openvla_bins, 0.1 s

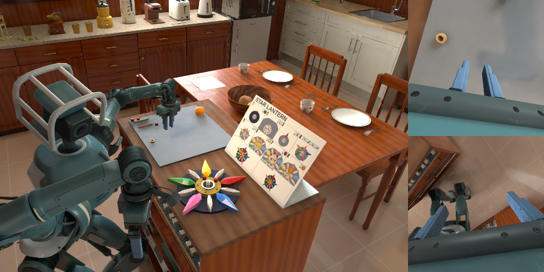R -149 233 788, -3 83 55, -1 55 -83, 110. L -173 -49 1576, -7 82 57, 68 -38 62, 26. Base. Camera 911, 2 -83 -55

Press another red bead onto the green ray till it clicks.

128 128 128 128 128 128 255 118 120 140 128 113 116 60 128 128 128
